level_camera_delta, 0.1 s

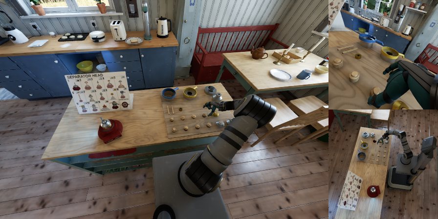R 314 648 493, -42 90 -10, -25 -1 97, 44, tips 13 0 104, 13 78 105, 5 36 62. Base. Head -8 52. Camera 725, 0 79 62, 100 0 0

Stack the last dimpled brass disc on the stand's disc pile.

R571509511500508499501t500499500i500500500m500500499 B500500500
